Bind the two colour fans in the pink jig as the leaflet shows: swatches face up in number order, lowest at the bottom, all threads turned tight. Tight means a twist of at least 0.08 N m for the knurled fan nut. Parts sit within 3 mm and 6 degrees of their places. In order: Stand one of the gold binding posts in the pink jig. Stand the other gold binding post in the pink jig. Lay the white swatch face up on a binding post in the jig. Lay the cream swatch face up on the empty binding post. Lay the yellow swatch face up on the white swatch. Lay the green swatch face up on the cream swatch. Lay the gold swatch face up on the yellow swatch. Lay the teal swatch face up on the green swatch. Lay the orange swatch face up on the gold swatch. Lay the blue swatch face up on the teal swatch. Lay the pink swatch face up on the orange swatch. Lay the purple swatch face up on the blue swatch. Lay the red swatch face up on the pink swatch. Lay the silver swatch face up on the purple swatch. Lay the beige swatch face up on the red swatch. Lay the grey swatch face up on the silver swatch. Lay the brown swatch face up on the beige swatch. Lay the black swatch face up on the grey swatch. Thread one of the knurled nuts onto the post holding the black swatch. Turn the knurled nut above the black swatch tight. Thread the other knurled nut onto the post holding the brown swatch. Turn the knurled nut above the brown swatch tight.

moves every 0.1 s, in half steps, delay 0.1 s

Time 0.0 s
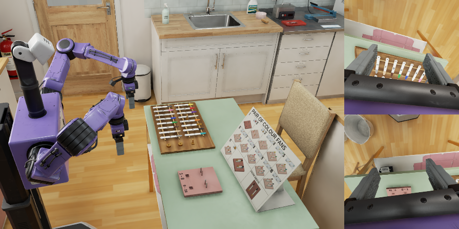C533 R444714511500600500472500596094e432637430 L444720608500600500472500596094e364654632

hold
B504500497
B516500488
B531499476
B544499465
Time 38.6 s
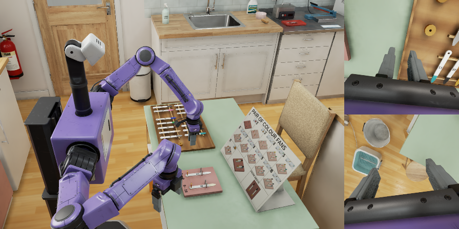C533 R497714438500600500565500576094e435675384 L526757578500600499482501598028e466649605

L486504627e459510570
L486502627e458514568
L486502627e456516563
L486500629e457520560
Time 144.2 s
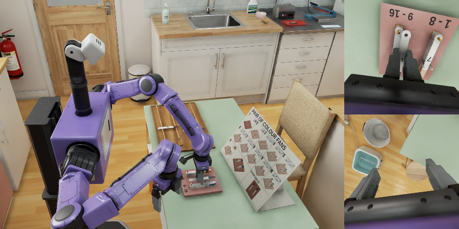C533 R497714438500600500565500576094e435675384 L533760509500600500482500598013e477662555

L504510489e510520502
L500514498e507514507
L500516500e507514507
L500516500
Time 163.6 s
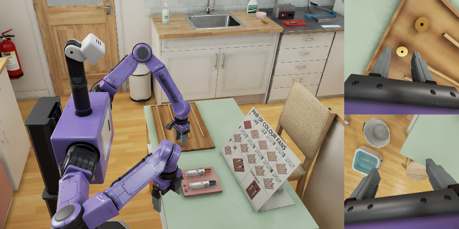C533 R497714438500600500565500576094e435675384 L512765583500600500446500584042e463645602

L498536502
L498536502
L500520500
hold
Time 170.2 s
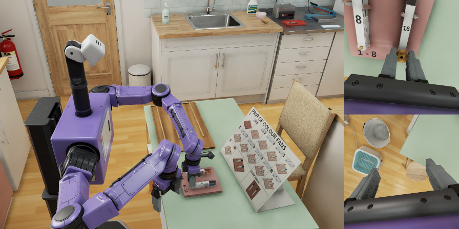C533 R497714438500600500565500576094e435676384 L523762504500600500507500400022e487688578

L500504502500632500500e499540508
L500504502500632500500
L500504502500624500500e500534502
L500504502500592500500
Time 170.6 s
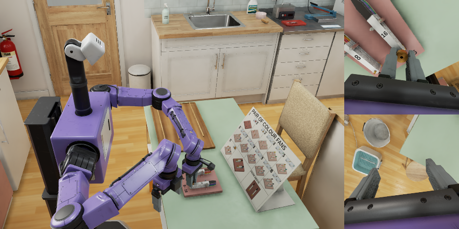C533 R497714438500600500565500576094e435675384 L523762504500600500424500435022e487696579

L500504502500554500511
L500504502500524500500
hold
hold
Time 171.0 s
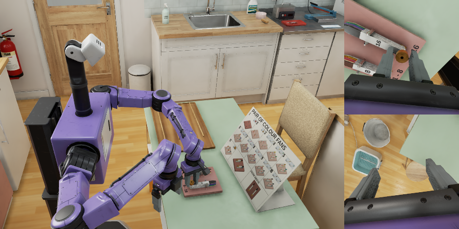C533 R497714438500600500565500576094e435675384 L523762505500600500411500455033e487698580

hold
hold
hold
L500500500500456500500e500494498
L500498500500412500500
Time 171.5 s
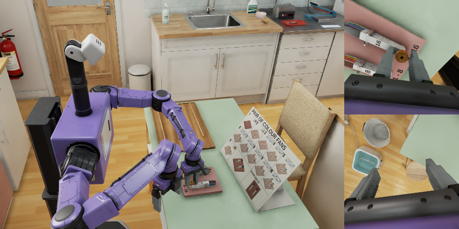C533 R497714438500600500565500576094e435675384 L523762505500600500411500454033e487697580

L500498500500384500500e503474492
L500500500500380500500
L500500500500378502500e501474496
L500500500500378500500
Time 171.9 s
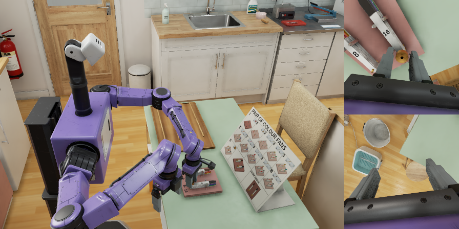C533 R497714438500600500565500576094e435675384 L523762504500600500463500407033e487692579

L500500500500378500500e499470494
L500498500500378500500
L500498500500378500500e500474490
L500498500500378500500
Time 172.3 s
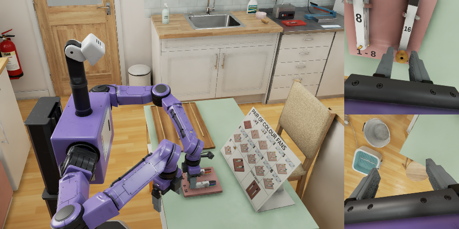C533 R497714438500600500565500576094e435675384 L523762504500600500530500405033e487688578

L500500500500378500500
L500500502500378500500e496466485
L500500500500378500500
L500500500500378502500e495470485
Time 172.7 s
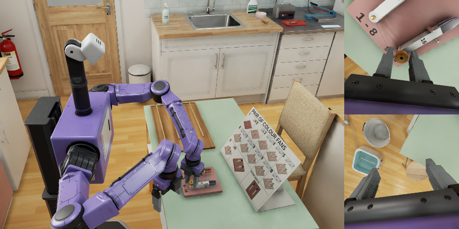C533 R497714438500600500565500576094e435675384 L523762504501600500593500463033e486680575

L500498500500378502500
L500498500500378500500e493470483
L500500500500378500500
L498500500500378500500
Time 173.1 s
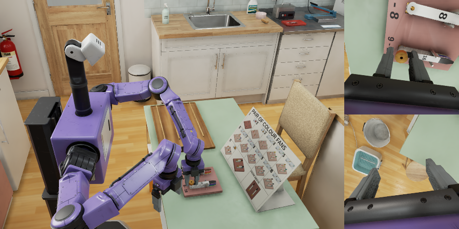C533 R497714438500600500565500576094e435675384 L524762504500600500595500530033e485675572

L500500500500378500500e490468478
L500498500500380500500
L500500502500380500500
L500500502500378500500e485468471
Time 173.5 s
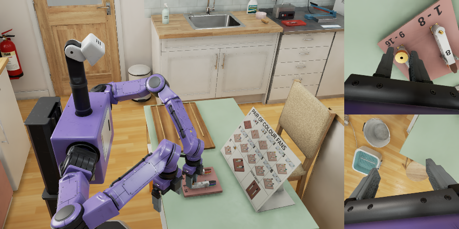C533 R497714438500600500565500576094e435675384 L523762504500600500538500593033e483668566

L500500500500378500500
L500498500500378500500
L500498500500378500500e483474469
L500498500500378500500
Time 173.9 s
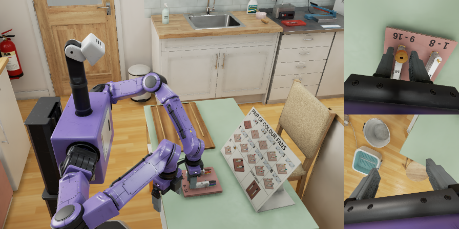C533 R497714438500600500565500576094e435675384 L523762504500600500470500596033e480664561

L500500500500378500500
L500500500500386500500
L500500500500418500500e486488477
L500498500500456500500
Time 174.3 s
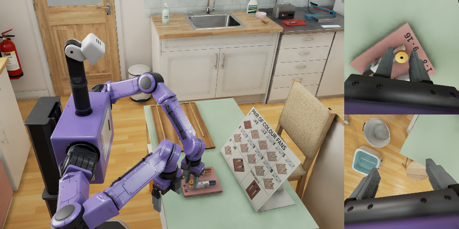C533 R497714438500600500565500576094e435675384 L523762504500600500412500547033e476659555

L500500500500484500500
hold
hold
L498500500500500500485
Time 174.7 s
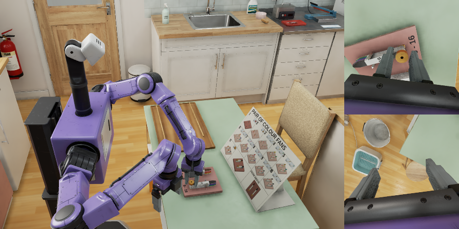C533 R497714438500600500565500576094e435675384 L524762504500600500404500529033e476659553

hold
hold
L500500502
L500500502500502500494
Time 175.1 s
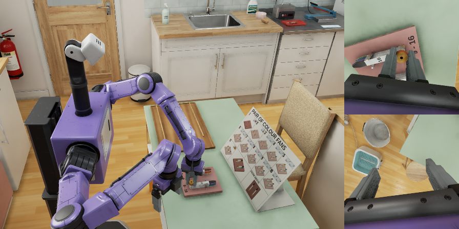C533 R497714438500600500565500576094e435675384 L523762504500600500404500529023e476659553

hold
hold
L500500500500546500500
L500500500500592500500e517516531
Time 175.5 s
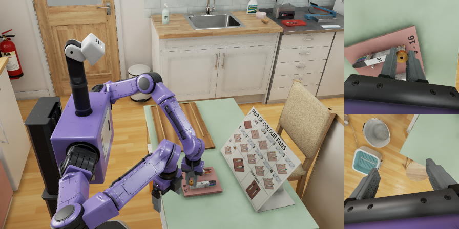C533 R497714438500600500565500576094e435675384 L523762504500600500405500531023e476659554

L500500500500624500500
L500500502500628500500
L500500502500630500500e521526544
L500500502500630500500
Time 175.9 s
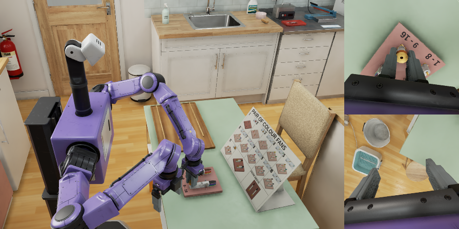C533 R497714438500600500565500576094e435675384 L523762504500600500452500588023e480663561

L500500502500630502500
L500500502500630502500e518536534
L500500502500630500500
L500500500500630500500e515540531
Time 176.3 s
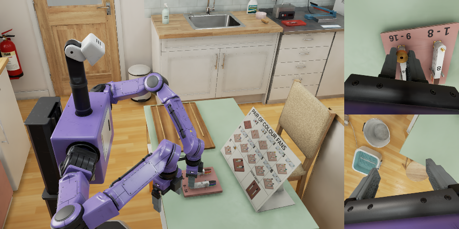C533 R497714438500600500565500576094e435675384 L523762504500600500523500597023e483668566

L500500500500630500500
L500500502500630500500
L500500502500630500500e508534524
L500500502500630500500
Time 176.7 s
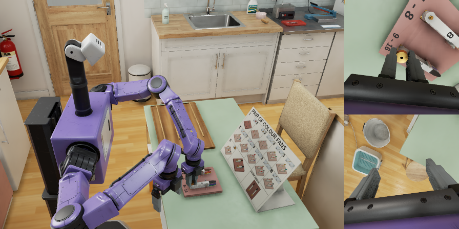C533 R497714438500600500565500576094e435675384 L523762504500600500588500548023e485674571

L500500500500630500500e507538519
L500500500500630500500
L500500500500630498500e505538515
L500500500500630498500
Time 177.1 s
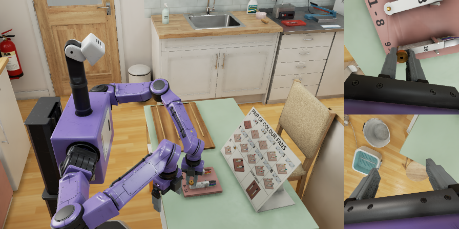C533 R497714438500600500565500576094e435675384 L523762504500600500591500458023e487682575

L500500502500630500500e504540513
L500500502500630500500
L500500502500630500500e502538511
L500500502500630500500
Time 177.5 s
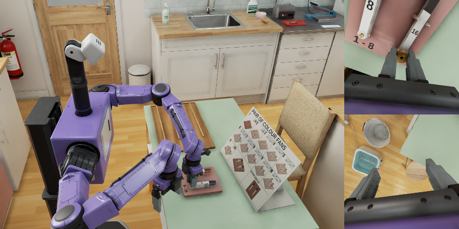C533 R497714438500600500565500576094e435675384 L523762504500600500539500408023e487688577

L500500502500630500500
L500500500500630500500e499532504
L500500500500630500500
L500500502500624500500e497536506
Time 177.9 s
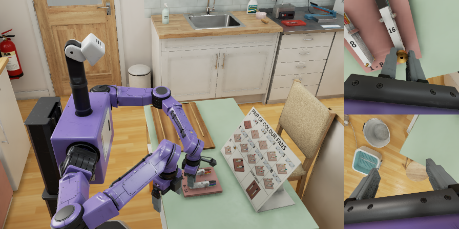C533 R497714438500600500565500576094e435675384 L523762504500600500449500414023e487695579

L500500502500592500500
L500500502500554500510
hold
hold
